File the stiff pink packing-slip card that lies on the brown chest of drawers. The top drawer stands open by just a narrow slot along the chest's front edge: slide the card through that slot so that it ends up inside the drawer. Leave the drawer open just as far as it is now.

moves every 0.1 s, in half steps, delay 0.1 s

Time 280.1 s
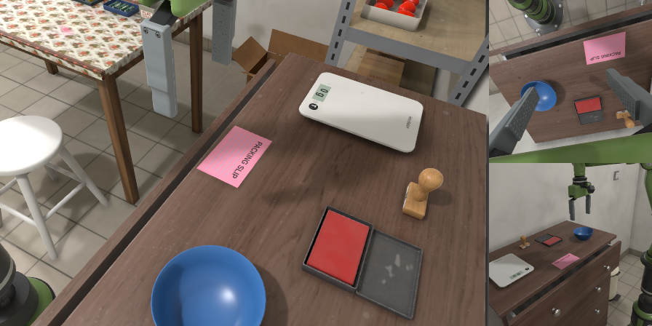C545 R492559338500600500543500590104

hold
R504500507499508499500
R511500515499520496500
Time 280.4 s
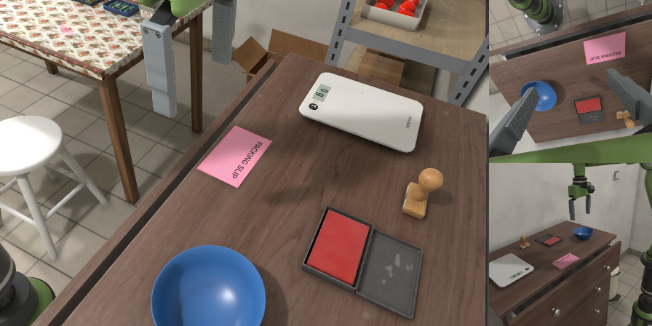C545 R493559338500600500543500590104

R520502528496536493500
R528504540493552490500
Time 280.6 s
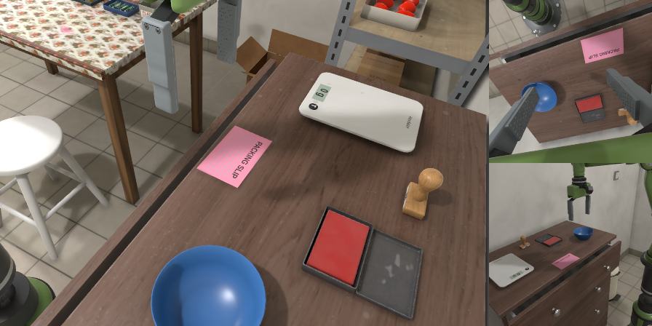C545 R494559340502600499550500586104

R533510551491566490500
R537518558488578490500
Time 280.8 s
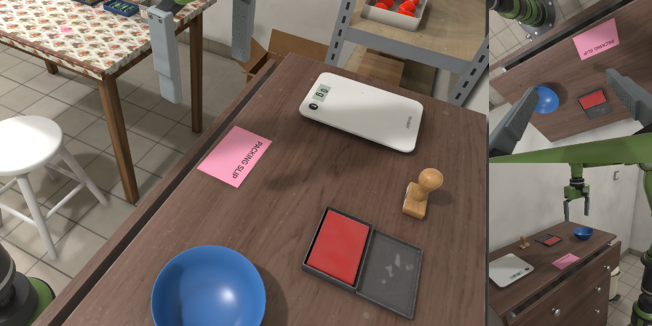C545 R497560345505600495570500572104

R537528561485582489500
R537540564483584491500
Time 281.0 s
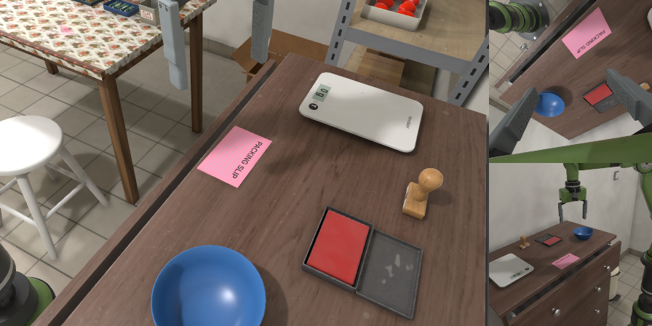C545 R501562351506599488586501550104

R535554560483584494500
R533570560483586496500
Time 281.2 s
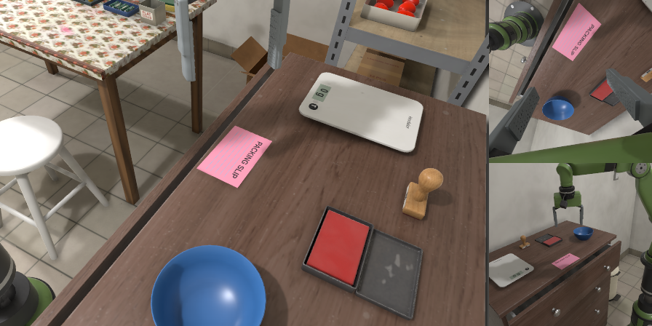C545 R503565356505598483595501532104

R531588555482584498500
R529608555483582499500
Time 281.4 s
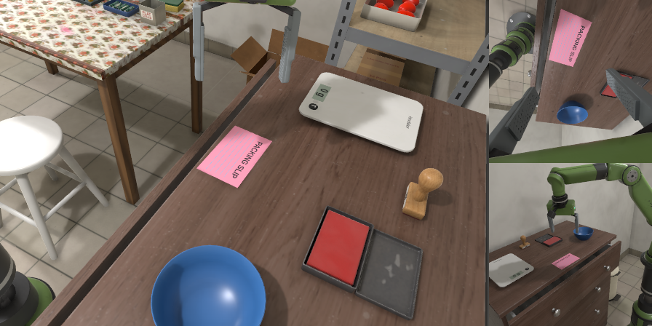C545 R507574363499597475600501497104

R525616545484572501500
R517612533489558502500
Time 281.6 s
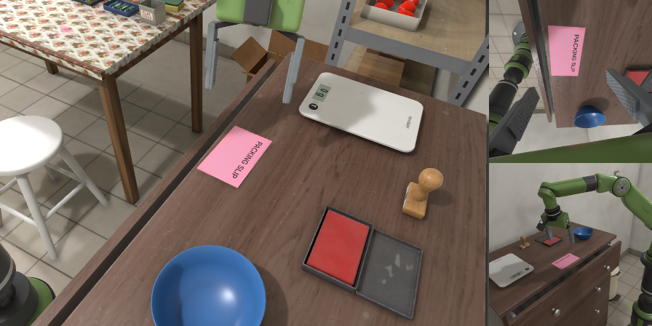C545 R509583366493596472597500477104

R510592520493540501500
R505568512496524501500
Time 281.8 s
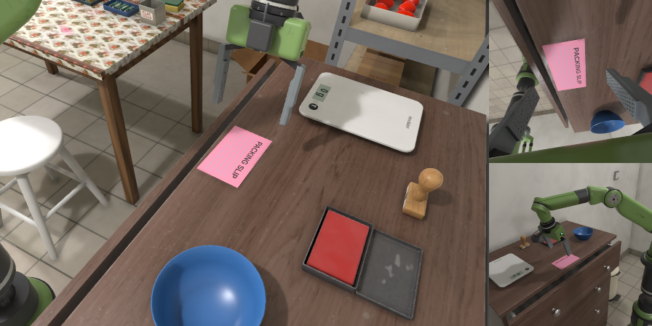C545 R511593369487594470592500460104

R503540506
R500518503
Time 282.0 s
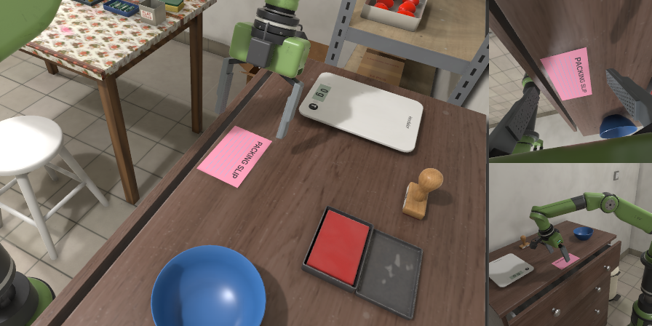C545 R511600370484594469588500453104

hold
hold
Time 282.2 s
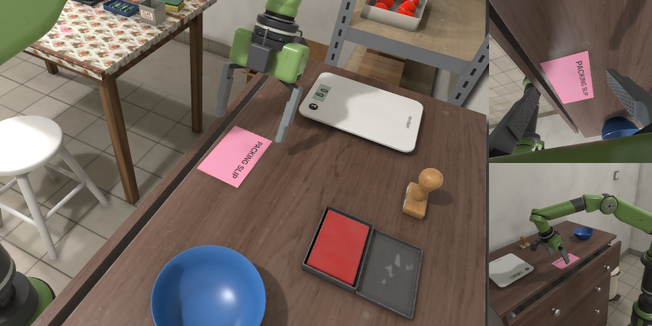C545 R511601370484594469589500454104

R500502500500500500482
R500516500
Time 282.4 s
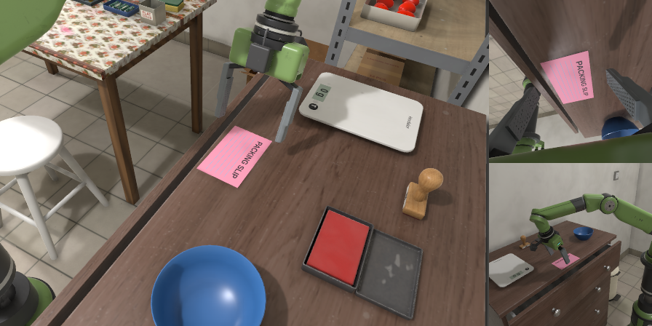C545 R511601370484594469589500454104

R497532500
R497540500
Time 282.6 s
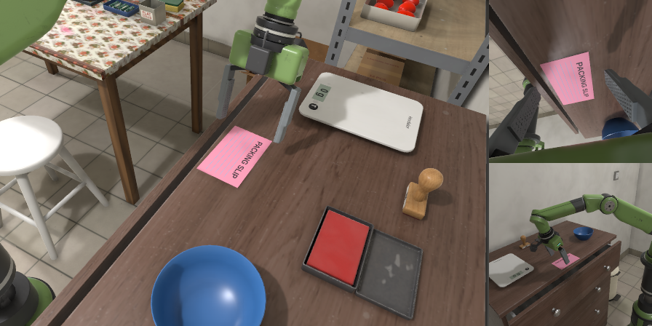C545 R511602370484594469589500454093

R497538500
R500528500
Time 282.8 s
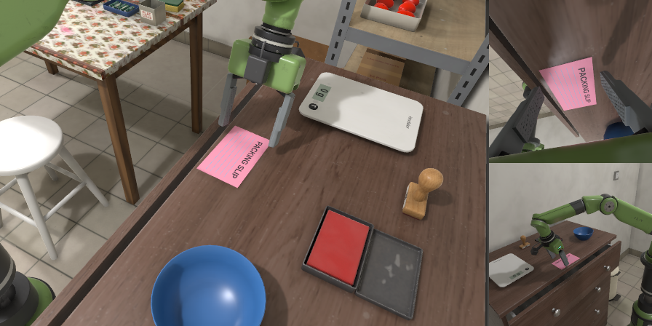C545 R510607370484594469589500454086

R500520500
hold
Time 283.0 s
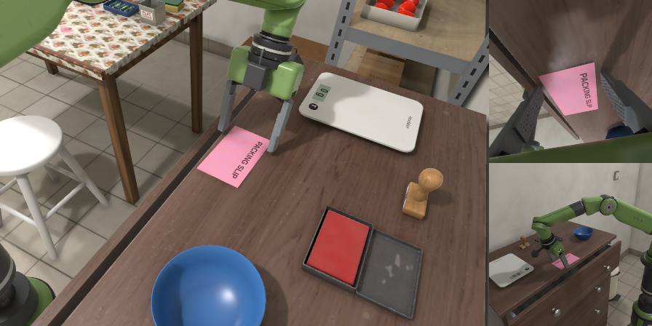C545 R510609370484594469589500454086

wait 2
R499504499
R499506499500500500488
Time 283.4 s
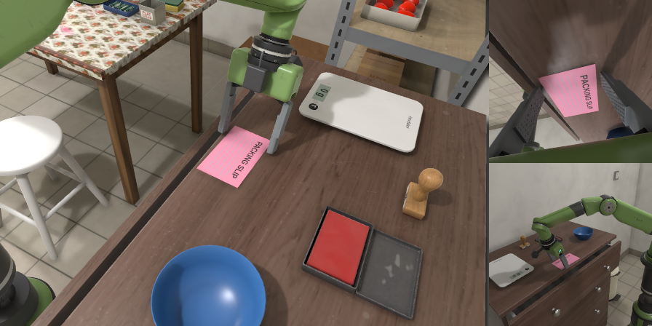C545 R510609370484594469589500454086

hold
hold
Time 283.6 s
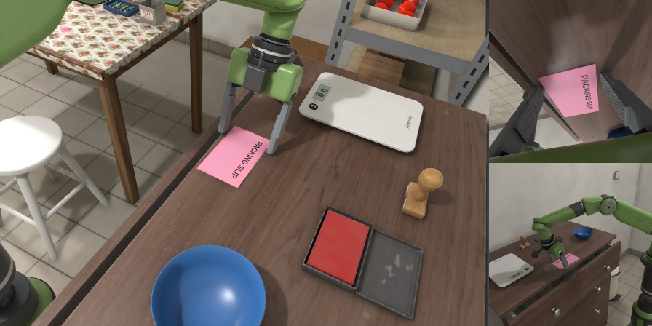C545 R510610370484594470589500454085

hold
hold
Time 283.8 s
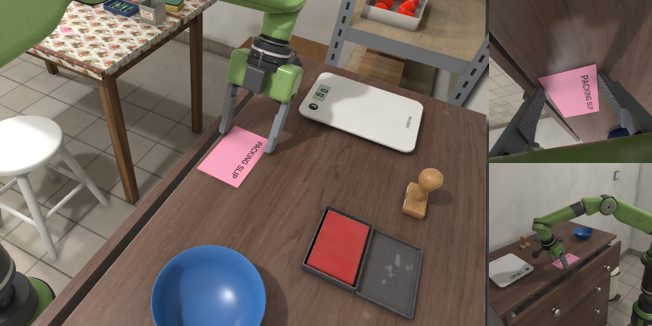C545 R510610370484594470589500454076

hold
R501500499
R497484500504494499500
R494466503509484495500
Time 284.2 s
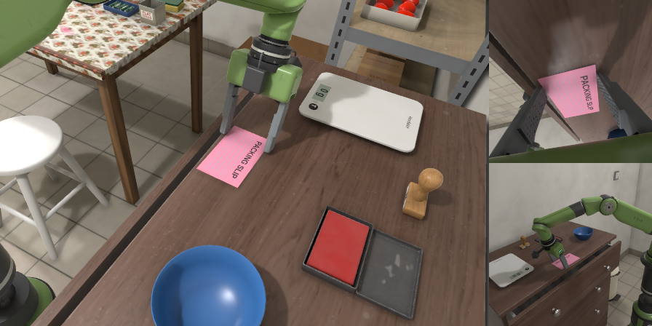C545 R510610370484594470589500454076

R486444505519468491500
R478438509529454490500
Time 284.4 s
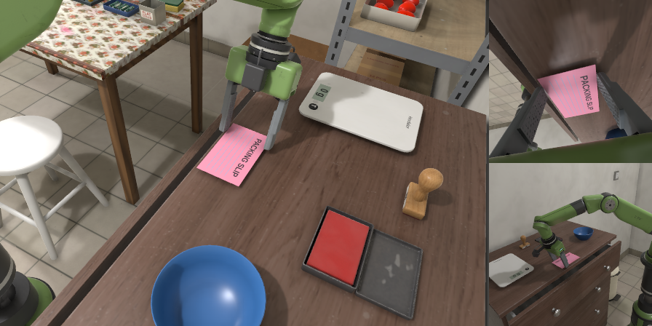C545 R510607370486595471590500457076

R470434508537442490500
R466438507541436495500
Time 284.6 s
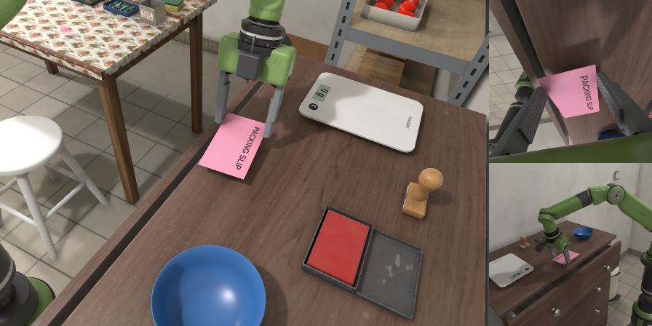C545 R508601371493597478596500471076

R466442504544432498500
R467448500545432502500
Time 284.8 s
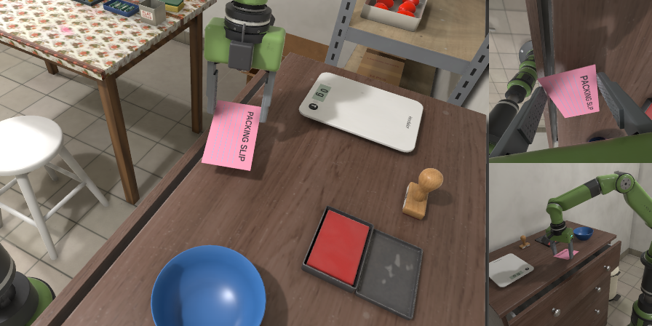C545 R505595372499600491600500491076

R469458499545432508500
R469464496542432513500
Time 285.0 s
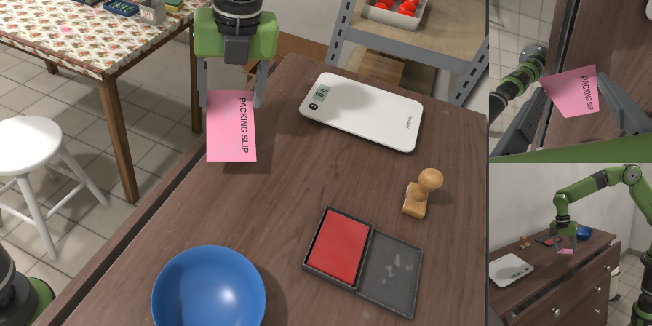C545 R501590372499600505599500514076

R471472494542432519500
R473476492540430523500
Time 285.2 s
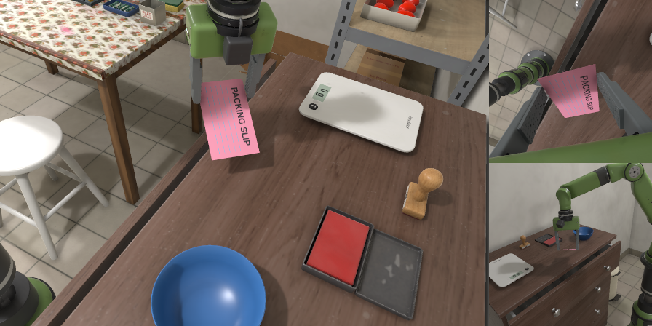C545 R498587372493598518594500535076

R478484490536430527500
R482488489533430530500
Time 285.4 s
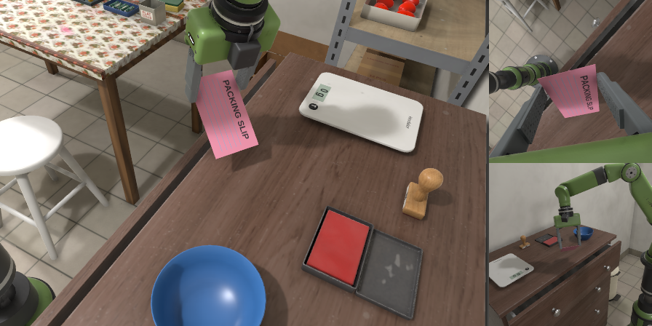C545 R495584371477593530580500560076

R486494491527438530500
R489498491521448526500
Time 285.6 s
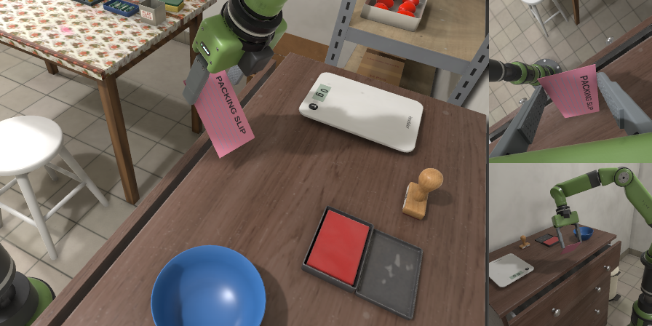C545 R494583370465588532568501573076

R492500497515462522500
R494500497509472516500
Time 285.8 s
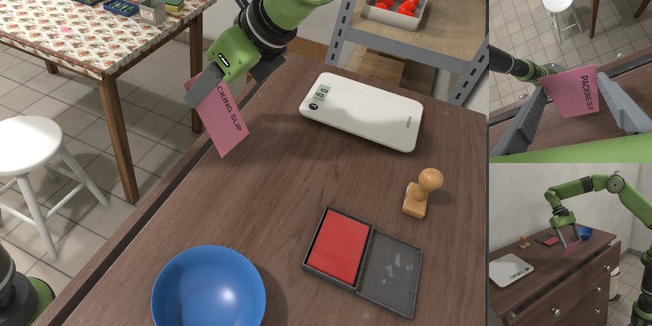C545 R493583369452582531554500584076

R497500500505484509500
hold
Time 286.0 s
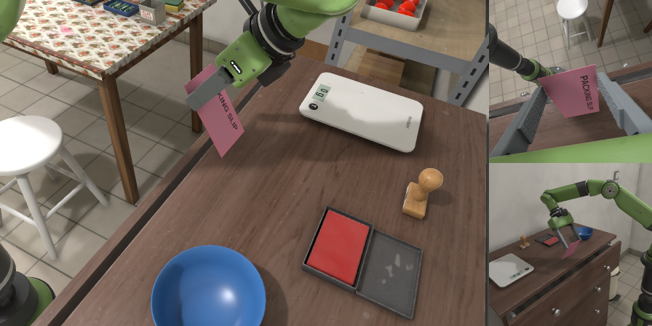C545 R493583368443577528544500590076

hold
hold
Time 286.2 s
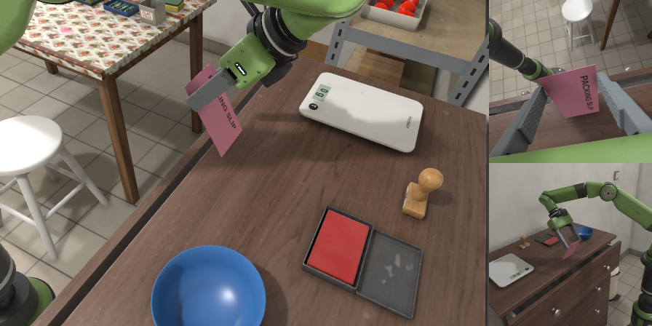C545 R492583368442577527542500591076

R487500506
R472502514
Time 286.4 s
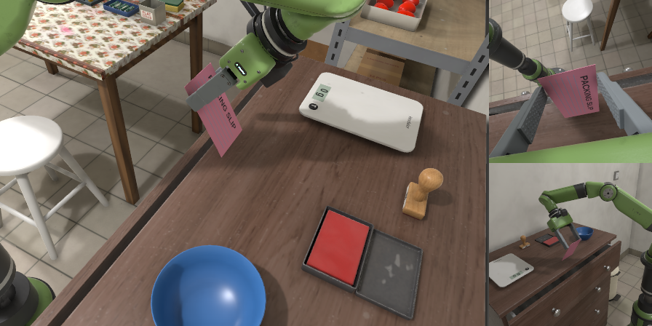C545 R492583369442577527542500591076

R455504522
R449512525
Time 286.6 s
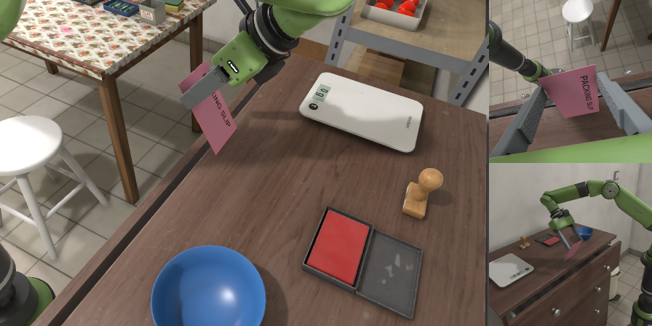C545 R488583371442577527542500591076

R451528523
R461548519
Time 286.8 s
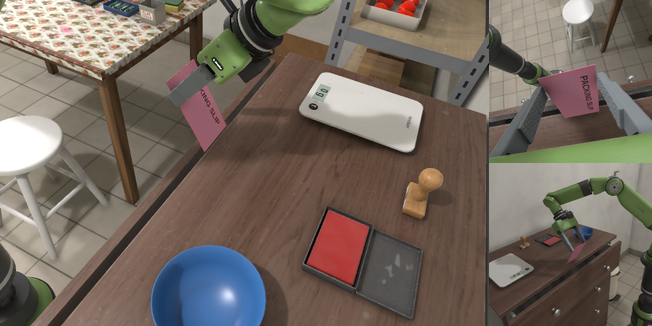C545 R484584372442577527542500591076

R487560506
R512566495
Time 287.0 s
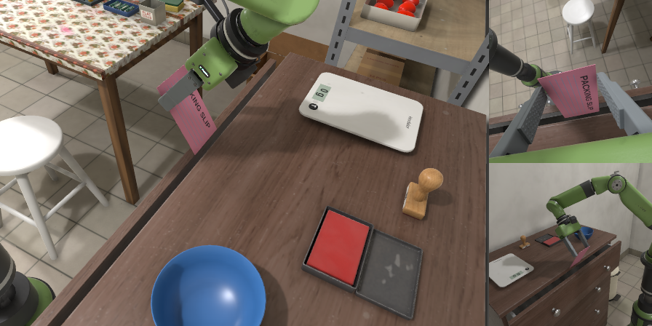C545 R481591374442577527542500591076

R529566484
R533566483500502500500
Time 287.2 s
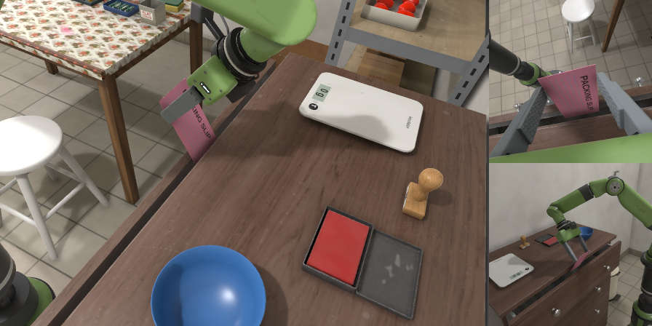C545 R483597373442577527543500591076

R533562483
R530556486
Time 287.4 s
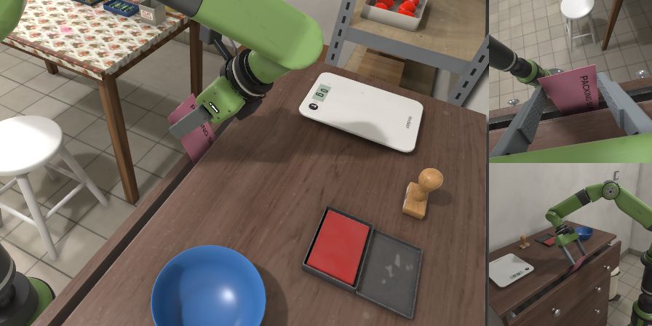C545 R486603371442577528543500590076

R525546488
R517534492
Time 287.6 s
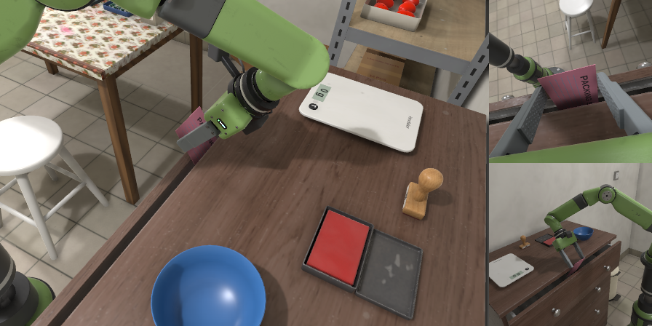C545 R489608370442577528543500590076

R509518495
hold
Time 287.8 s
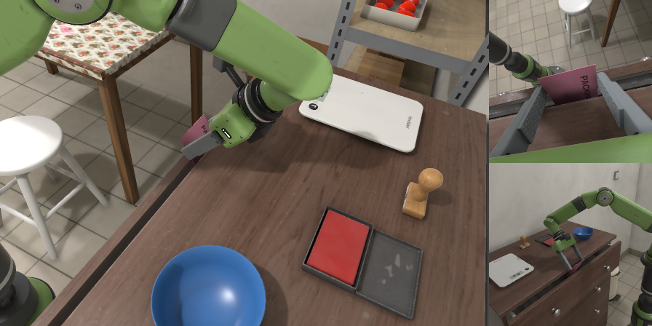C545 R490610370442577528543500590076

hold
hold
R500500500500500500516
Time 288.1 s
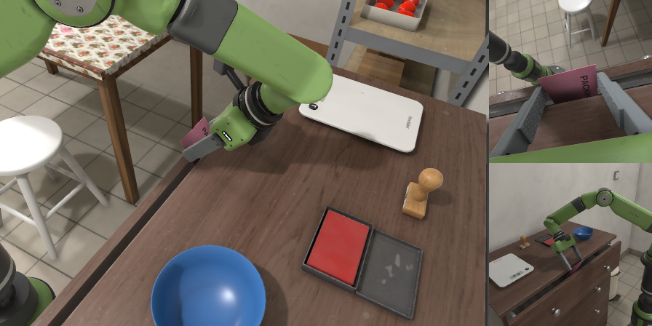C545 R490610370442577528543500590076

hold
hold
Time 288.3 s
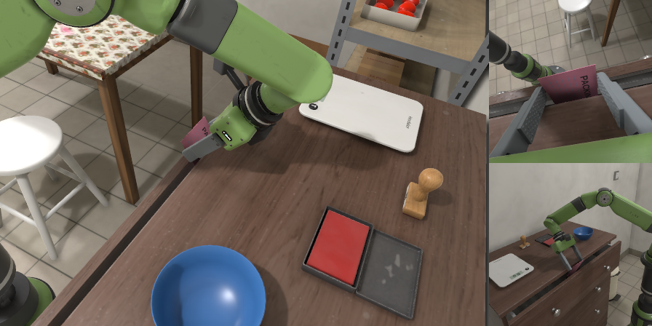C545 R490610370442577528543500590082

hold
R497488503500500500512
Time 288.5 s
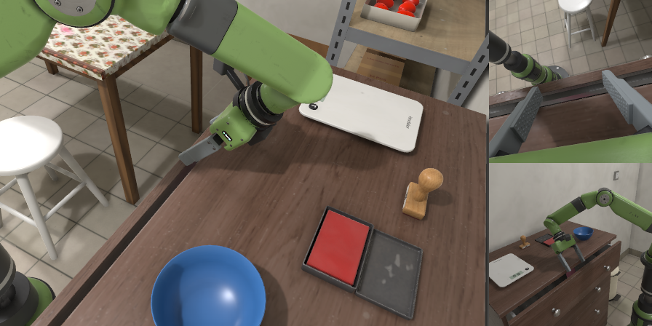C545 R490610370442577528543500590092

R490470507
R478444512
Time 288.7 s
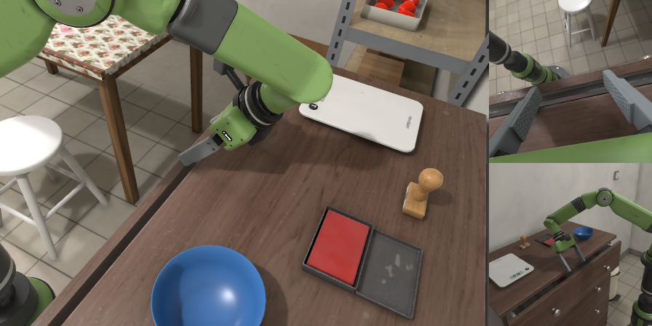C545 R490609370442577528543500590104

R465420515
R464410517
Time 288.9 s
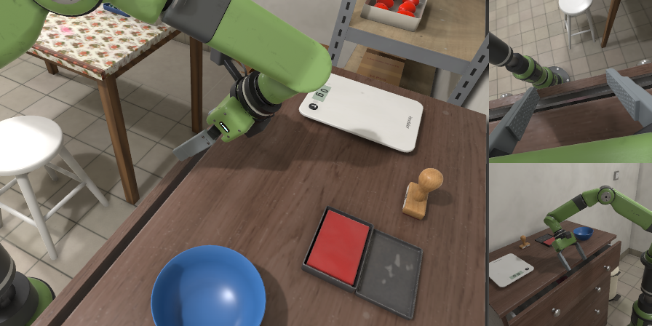C545 R488605371442577528543500590104

R468420515
R478448512
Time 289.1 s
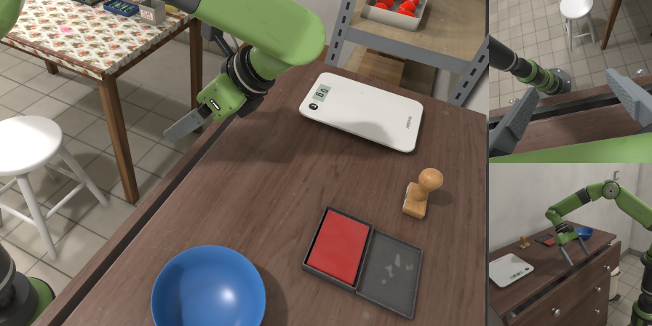C545 R484595373443577528543500590104

R488476505
hold
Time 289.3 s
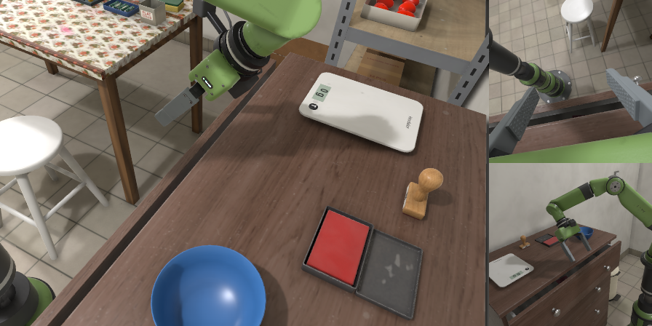C545 R482591373443577528543500590104

hold
hold
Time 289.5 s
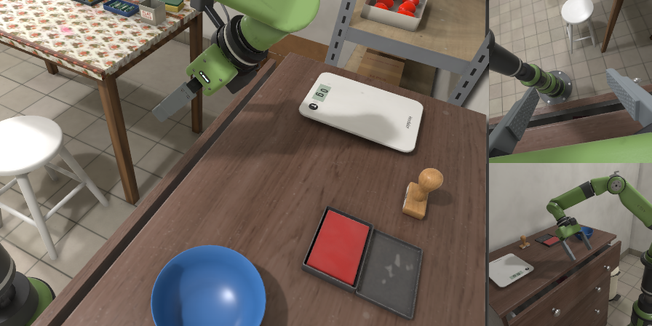C545 R482590374442577528543500590104

hold
hold
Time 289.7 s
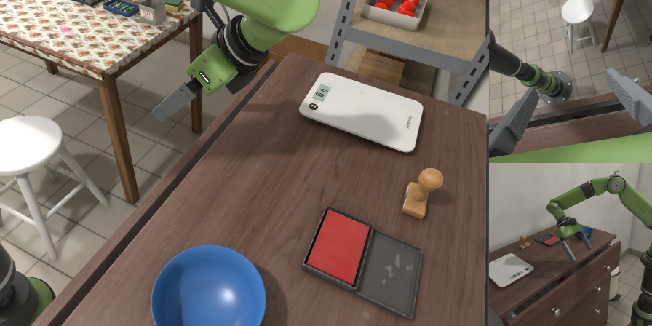C545 R482590374442577528543500590104

hold
hold
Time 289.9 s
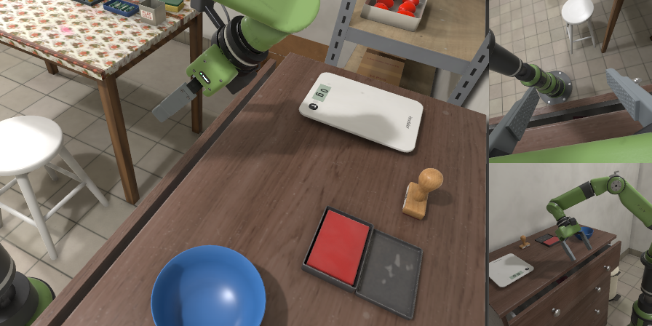C545 R482590374442577528543500590104

hold
hold
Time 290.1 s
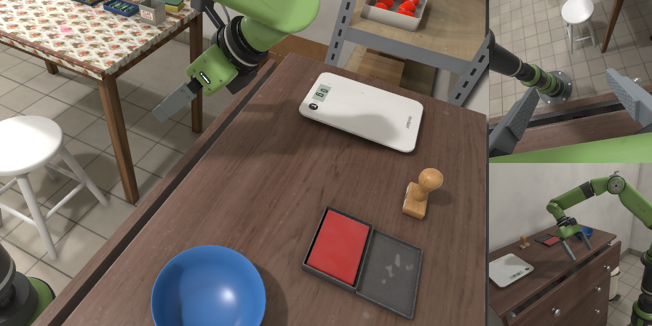C545 R482590374442577528543500590104

done
